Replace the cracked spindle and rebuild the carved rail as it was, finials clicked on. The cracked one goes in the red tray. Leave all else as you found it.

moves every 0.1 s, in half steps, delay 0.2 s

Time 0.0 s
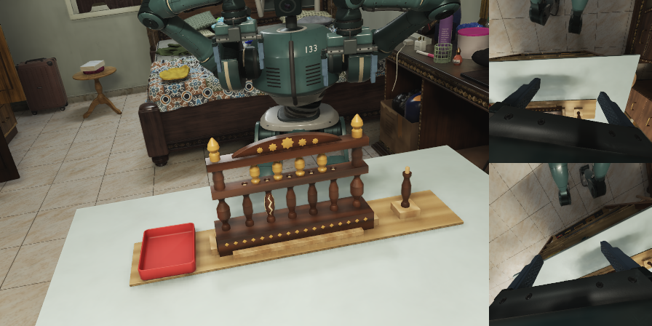C527 R487580561500600500599500487110e426540602 L559592538500600500599500488110e626550568

hold
R500494500 L500494500
R500482500e500482500 L500482500e500482500
R500466500e500464500 L500466500e500464500
R500452500e500454500 L500452500e500454500
R500446500e502454500 L500446500e498454500
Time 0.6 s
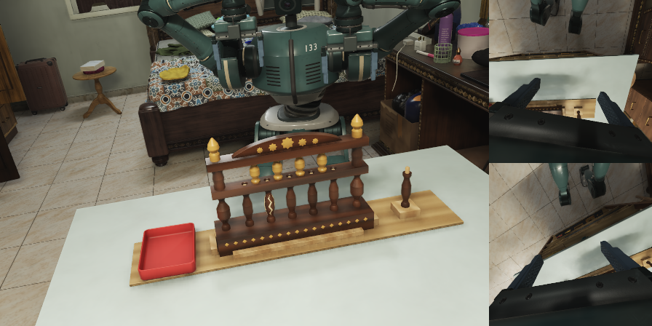C527 R487577561500600500599500487110e426538602 L559589538500600500599500488110e626548568

R500450500e502456500 L500450500e498456500
R500458500e500458500 L500458500e500458500
R500462500e500458500 L500462500e500458500
R500468500e498460500 L500468500e502460500
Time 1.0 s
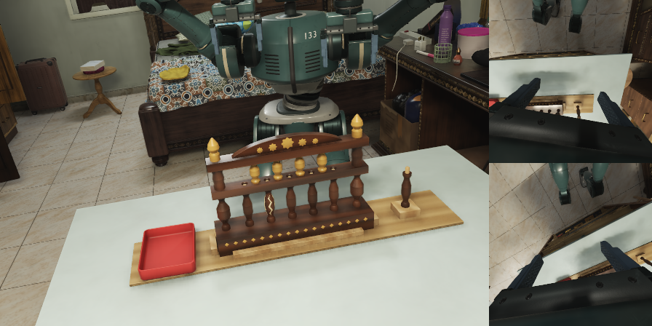C527 R487566561500600500599500487110e426529603 L559578538500600500599500488110e626538568

R500482500e496472499 L500482500e502472500
hold
hold
hold
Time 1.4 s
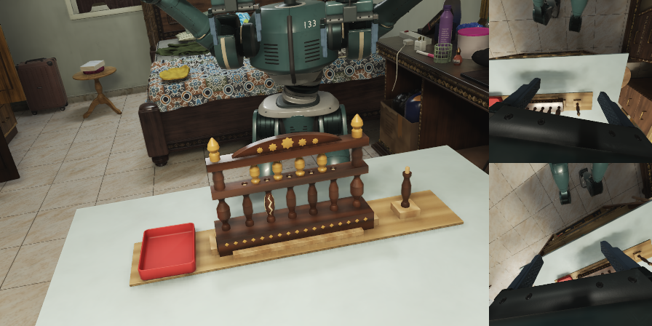C527 R487561562500600500599500487110e426521602 L559572538500600500599500488110e626530568

hold
hold
B503497505
B509491516
B517483529
